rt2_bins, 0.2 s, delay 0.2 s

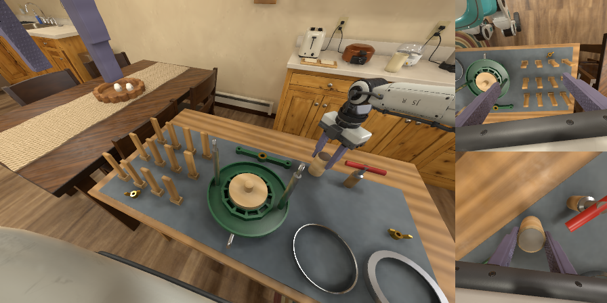R 614 -196 83, 0 0 -100, -78 -63 0, 51. L 315 308 444, 0 0 -100, 0 100 0, 128. Base. Head 17 46. Camera 147 24 520, 67 21 -72, 29 -96 0

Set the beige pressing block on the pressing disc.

0 116 141 150 128 128 128 174 128 128 128 128 128 128 0 128 128 128 128 128
